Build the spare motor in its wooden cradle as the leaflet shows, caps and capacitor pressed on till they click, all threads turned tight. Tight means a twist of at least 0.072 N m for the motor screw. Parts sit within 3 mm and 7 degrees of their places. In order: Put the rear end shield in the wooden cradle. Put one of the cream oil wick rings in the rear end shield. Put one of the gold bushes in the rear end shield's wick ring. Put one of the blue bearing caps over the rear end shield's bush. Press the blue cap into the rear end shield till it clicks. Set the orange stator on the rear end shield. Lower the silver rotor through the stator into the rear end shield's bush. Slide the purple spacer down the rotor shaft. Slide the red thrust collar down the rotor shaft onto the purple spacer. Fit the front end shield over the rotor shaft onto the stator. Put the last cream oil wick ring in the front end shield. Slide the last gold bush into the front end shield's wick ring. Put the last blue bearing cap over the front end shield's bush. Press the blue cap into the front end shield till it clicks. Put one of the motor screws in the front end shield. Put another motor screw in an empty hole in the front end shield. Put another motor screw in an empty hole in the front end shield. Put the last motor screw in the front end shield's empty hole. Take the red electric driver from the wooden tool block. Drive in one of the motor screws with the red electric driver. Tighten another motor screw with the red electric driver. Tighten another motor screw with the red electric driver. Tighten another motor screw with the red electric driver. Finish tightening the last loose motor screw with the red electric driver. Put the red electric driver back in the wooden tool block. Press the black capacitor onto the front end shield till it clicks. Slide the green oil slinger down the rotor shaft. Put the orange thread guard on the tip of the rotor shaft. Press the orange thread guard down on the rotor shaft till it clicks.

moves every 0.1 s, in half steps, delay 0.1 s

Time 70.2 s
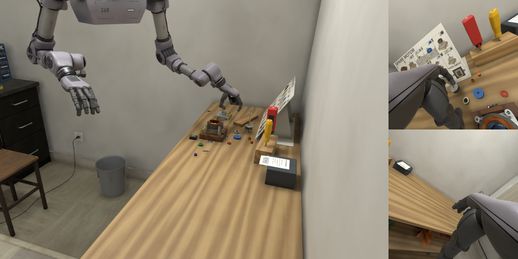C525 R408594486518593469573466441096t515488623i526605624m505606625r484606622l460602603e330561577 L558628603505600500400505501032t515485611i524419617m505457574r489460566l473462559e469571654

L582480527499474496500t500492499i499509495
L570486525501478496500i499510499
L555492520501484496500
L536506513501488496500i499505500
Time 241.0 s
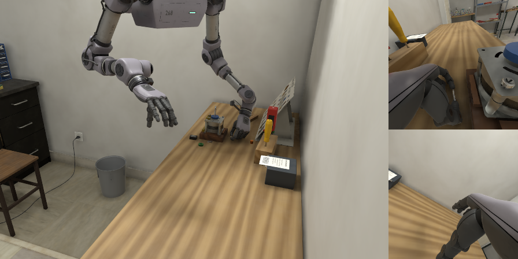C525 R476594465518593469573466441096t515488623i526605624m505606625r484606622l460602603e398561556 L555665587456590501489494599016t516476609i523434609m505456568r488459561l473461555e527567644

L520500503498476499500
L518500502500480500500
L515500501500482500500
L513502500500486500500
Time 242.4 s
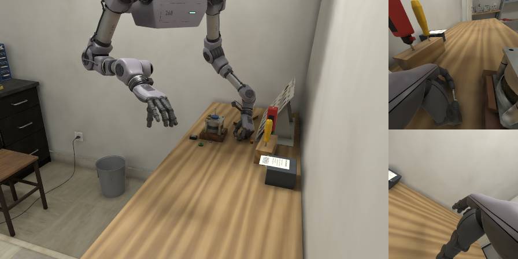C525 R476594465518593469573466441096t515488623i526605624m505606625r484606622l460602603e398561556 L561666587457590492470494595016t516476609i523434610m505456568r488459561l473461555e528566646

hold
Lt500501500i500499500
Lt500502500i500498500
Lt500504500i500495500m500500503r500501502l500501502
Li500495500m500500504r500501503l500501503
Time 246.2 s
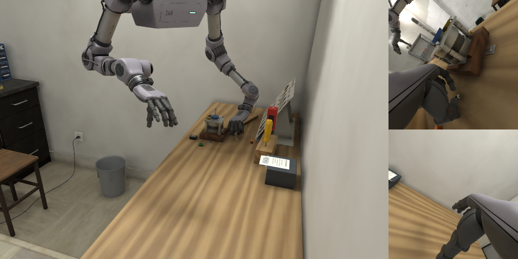C525 R476594465518593469573466441096t515488623i526605624m505606625r484606622l460602603e398561556 L561664588507594466582514556006t516469608i522439609m505456574r489460566l473463560e531565647

L501512496
L501506498
L500502500
hold
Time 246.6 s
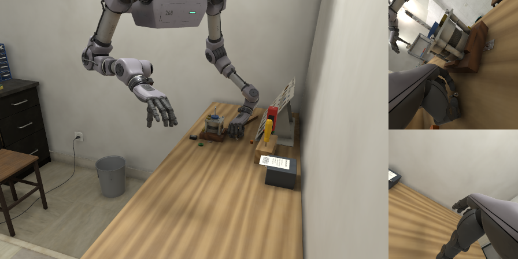C525 R476594465518593469573466441096t515488623i526605624m505606625r484606622l460602603e398561556 L561666588508594467582513556006t515469608i522439609m505456574r489460566l473463560e531566646

hold
Lt500499500i500501500
Lt500495500i500504500
hold
Li499505500
Lt500497500i499505500
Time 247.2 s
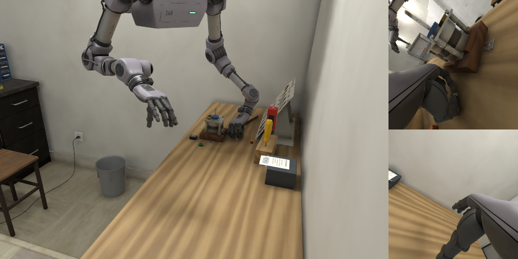C525 R476594465518593469573466441096t515488623i526605624m505606625r484606622l460602603e398561556 L561666588508594467582513556000t515464608i522442609m505456574r489460566l473463560e531566646

Li500505500
Lt500497500i500505500
Lt500497500i500504500
L500502500t500496500i500501500
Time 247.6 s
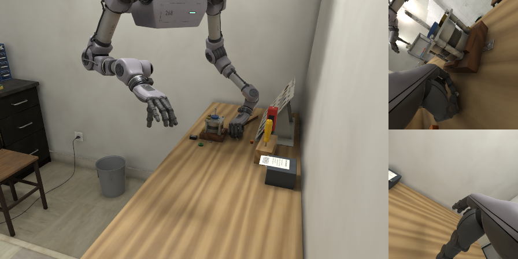C525 R476594465518593469573466441096t515488623i526605624m505606625r484606622l460602603e398561556 L561666588508594467582513556000t515462608i521448610m505456574r489460566l473463560e531566646

Lt501499499i500501499
L500504500t501497498i500504497m500500497r500500497l500500498
Lt501498498
L500502500t501497498m500500497r500500497l500500497
Lm500500497r500500497
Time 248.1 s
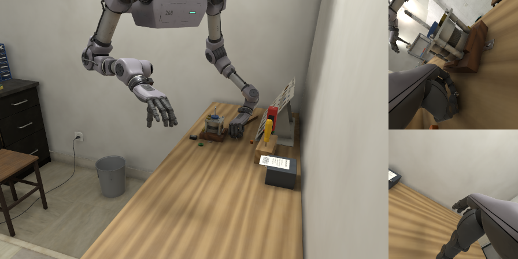C525 R476594465518593469573466441096t515488623i526605624m505606625r484606622l460602603e398561556 L561666588507594467582513556000t515461608i521448609m505456572r489460564l473463558e531566645

Lm500500497r500500497l500500498
Lm500500497r500500497l500500498
hold
Lm500500497r500499498l500500498
hold
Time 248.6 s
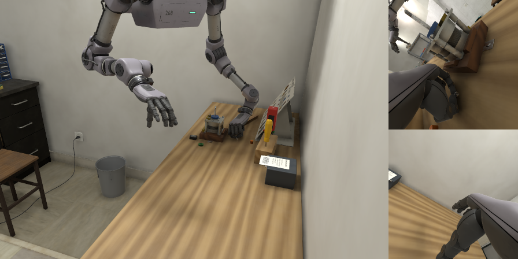C525 R476594465518593469573466441096t515488623i526605624m505606625r484606622l460602603e398561556 L561666588507594467582513556000t515461608i521448609m505456567r489460559l473463555e531566645

Lt501495498i500506498m500499498r500499499l500499498
L500498500t501491496i499509495r500498499
L500496500t502488494i499512493m500499499
L500492500m500500498r500499498l500499499
L500486500t503493497i499507495m500500498r500499498
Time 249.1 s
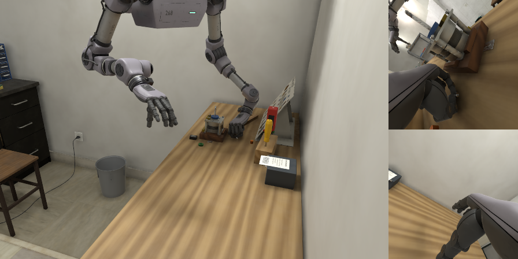C525 R476594465518593469573466441096t515488623i526605624m505606625r484606622l460602603e398561556 L561665588508594467582513556000t513460607i521450609m505455565r488458558l473462553e531566646

L500480500t503497499i500503498l500499499
L500474500t503498499m500500501r500500501
L498458499m500500502r500501502l500500501
L494444500
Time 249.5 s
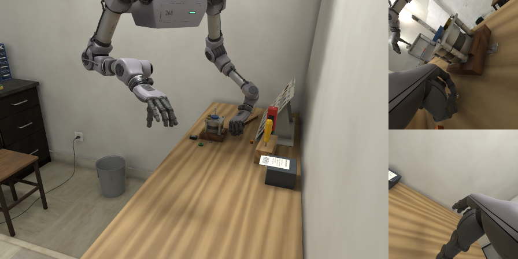C525 R476594465518593469573466441096t515488623i526605624m505606625r484606622l460602603e398561556 L561662588508594467582513556000t514460607i521450609m505455563r488457556l472461552e531564649

L484430498502498505500
L474428495507494511500t503497499m500501501r500500501l500500501
L477446492517488525500m500501502r500501502
L484468490524480540500l500501501
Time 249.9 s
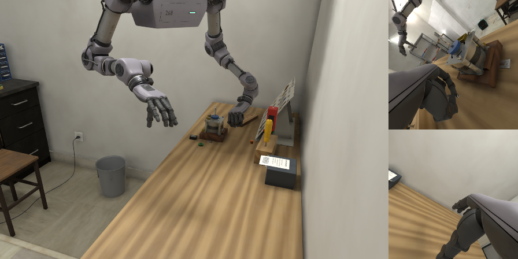C525 R476594465518593469573466441096t515488623i526605624m505606625r484606622l460602603e398561555 L558648587505595469580514558000t514461608i521450609m505456565r488458558l472461553e530558658

L491482488530476547500m500500502r500501502l500501502
L490488492532476547500m500500502
L487488493531476549500
L489488494532474547500
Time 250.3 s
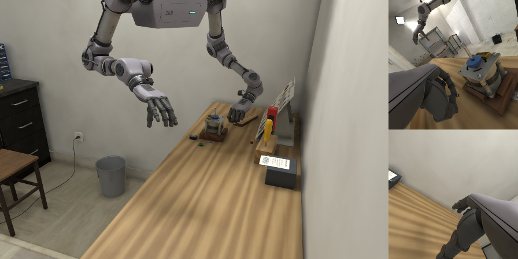C525 R476594465518593469573466441096t515488623i526605624m505606625r484606622l460602603e398561556 L554644586479597487564523573000t514461608i521450609m505456568r489459560l473462555e533560655

L487490493532474547500m500500499r500499499l500500499
L486492493531474549500
L486494493532476547500m500500498l500499499
L487494493532476547500
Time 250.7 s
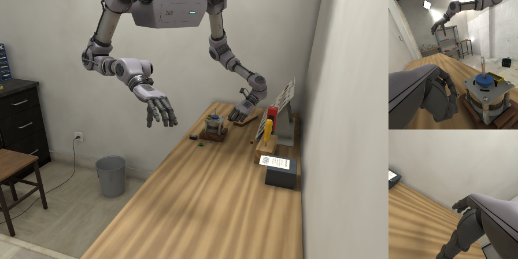C525 R476594465518593469573466441096t515488623i526605624m505606625r484606622l460602603e398561556 L550641585449586501541524588000t514461608i521450609m505456568r488458560l473462554e537563649

L487494495532476547500
L486494497530476547500
L486496497530476547500
L484496497531476545500
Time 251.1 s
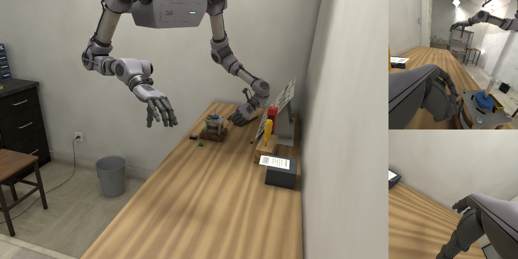C525 R476594465518593469573466441096t515488623i526605624m505606625r484606622l460602603e398561556 L546639585420559507516511598000t514461608i521450609m505456566r488458560l473461554e539567642

L484496498533476546500
L484496498532476547500
L482498498532474547500
L482498498529476544500
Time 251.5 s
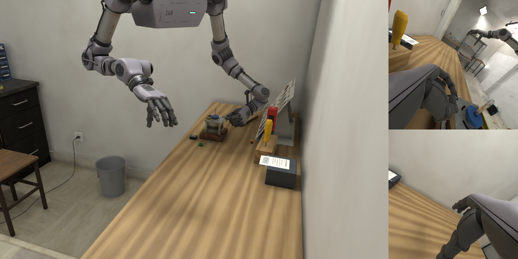C525 R476594465518593469573466441096t515488623i526605624m505606625r484606622l460602603e398561556 L543637584405532503501493600000t514461608i521450609m505456566r488458560l473461554e540568640

L482498502526480539500
L485498501523482536500
L487498502521484531500
L487500500517486523500
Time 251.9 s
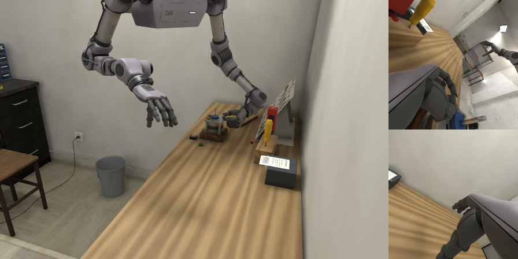C525 R476594465518593469573466441096t515488623i526605624m505606625r484606622l460602603e398561556 L539635583400504491490473596000t514461608i521450609m505456566r488458560l473461554e539569639

L487502500512492515500
L487502500506494508500
hold
L498500499
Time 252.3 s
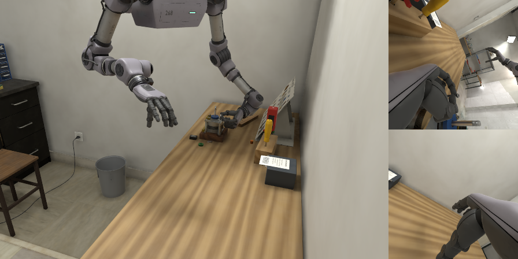C525 R476594465518593469573466441096t515488623i526605624m505606625r484606622l460602603e398561556 L536635583402492484488463592000t514461608i521450609m505456566r488458560l473461554e537569639

L501500498500500500500
hold
hold
hold
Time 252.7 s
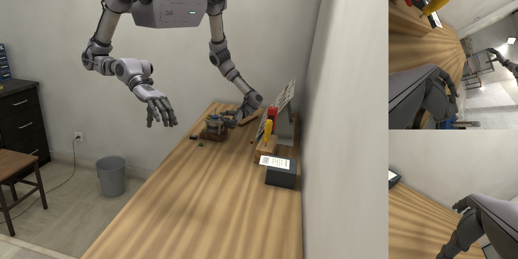C525 R476594465518593469573466441096t515488623i526605624m505606625r484606622l460602603e398561556 L536635583402492483487463592000t514461608i521450609m505456566r488458560l473461554e537569639

L500502500504500499500
L497504501511500498500
L497504501516500497500
L499504502516500497500
L500504500511500498500
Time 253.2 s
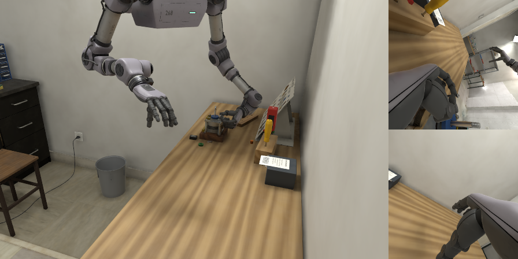C525 R476594465518593469573466441096t515488623i526605624m505606625r484606622l460602603e398561556 L536636583402494483487457589000t514461608i521450609m505456566r488458560l473461554e535568641

L500506500
L500506500
L500506500
L500506500
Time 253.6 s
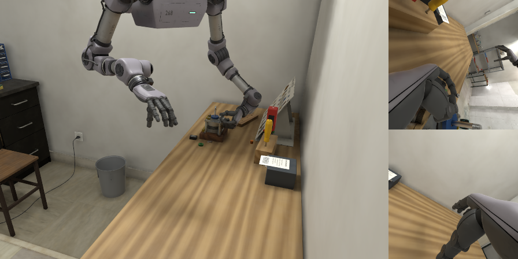C525 R476594465518593469573466441096t515488623i526605624m505606625r484606622l460602603e398561556 L536637583402496482486452587000t514461608i521450609m505456566r488458560l473461554e535568642

L500506500
L501506498
L500508500
L500506500
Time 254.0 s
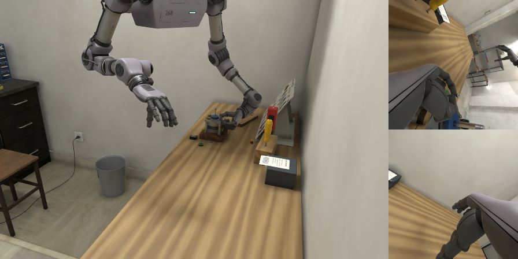C525 R476594465518593469573466441096t515488623i526605624m505606625r484606622l460602603e398561556 L536638583402496482486452587000t514461608i521450609m505456566r488458560l473461554e535568641

L500504500
hold
L500502500
hold
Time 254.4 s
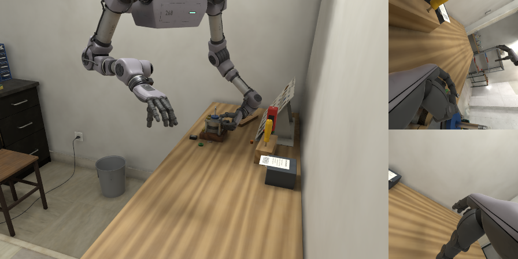C525 R476594465518593469573466441096t515488623i526605624m505606625r484606622l460602603e398561556 L536639583402496482486453587000t514461608i521450609m505456566r488458560l473461554e535569640

hold
hold
Lt502498500i500502499
L500500500498500499500t500499500i500501500
Lt500501500i500499500
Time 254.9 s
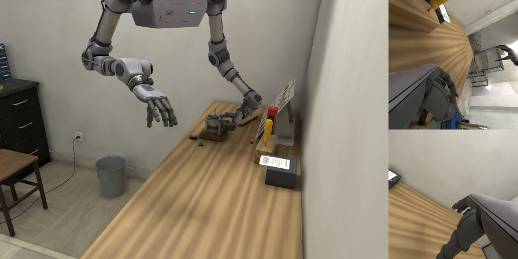C525 R476594465518593469573466441096t515488623i526605624m505606625r484606622l460602603e398561556 L536639583402496482486453587000t515461608i521449610m505456566r488458560l473461554e535569639

hold
Lt500502499i500499499
Li500498500
Lt500505500i500494500m500500501r500500501l500500501
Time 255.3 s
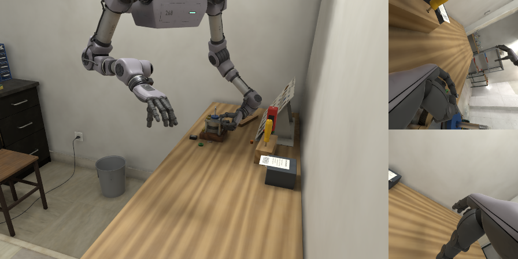C525 R476594465518593469573466441096t515488623i526605624m505606625r484606622l460602603e398561556 L536639583402496482486453587000t514463607i521448609m505456566r488458560l473461554e535569639

L500500500502500501500t501508501i501491500m500500504r500501503l500501503
Lt501506501m500500506r500501505l500501504
Lm500500505l500501504
L502498501t501500500m500500504r500501503
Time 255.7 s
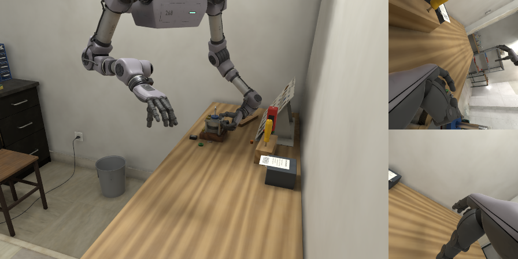C525 R476594465518593469573466441096t515488623i526605624m505606625r484606622l460602603e398561556 L536639583402496482486453587006t515469608i522440609m505457571r489459563l473462557e535569639

L506496502t500499500i500499500
L511488504
L512480502r500500501
L508468501
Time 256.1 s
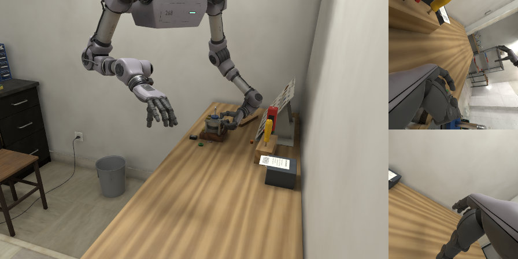C525 R476594465518593469573466441096t515488623i526605624m505606625r484606622l460602603e398561556 L537637583402496482486452587006t515469608i522438609m505457574r489460565l473462559e536568640

L503462499
L500460500
L500464500
L500478500
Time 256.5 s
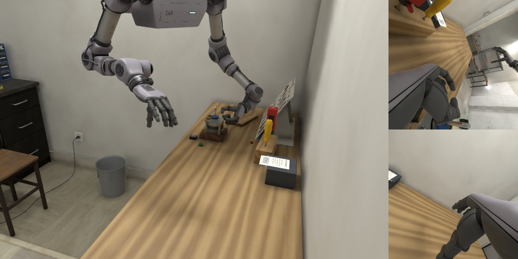C525 R476594465518593469573466441096t515488623i526605624m505606625r484606622l460602603e398561556 L538630583402496483486452587006t515469608i522438609m505457574r489460566l473462559e536565647

L500492500499500502500
hold
hold
hold
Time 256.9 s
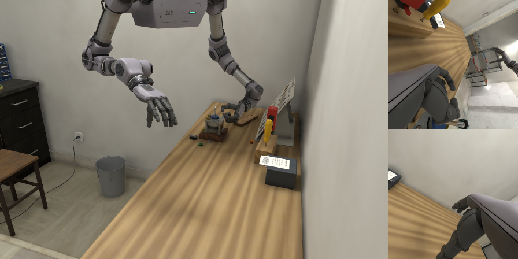C525 R476594465518593469573466441096t515488623i526605624m505606625r484606622l460602603e398561556 L538628583402496483487453587006t515469608i522438609m505457574r489460566l473462559e536564649

Lt500503504i500495506m500500504
Lt499515513i501482515m500495523
Lt500531516i503467516m500475543
Lt500536510i503467508m500451543
Lt501528502i502476499m500449527
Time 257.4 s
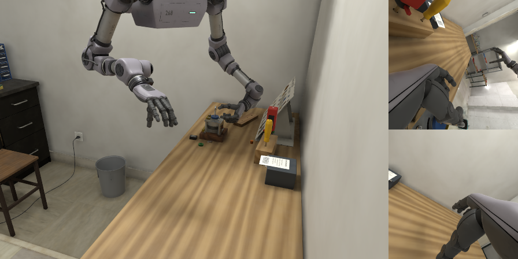C525 R476594465518593469573466441096t515488623i526605624m505606625r484606622l460602603e398561556 L538628583402496483487453587048t514491624i524411627m505444609r489460566l473462559e536564649

Lt501515498m500463507
Lm500480501
hold
Lt500501500m500496500
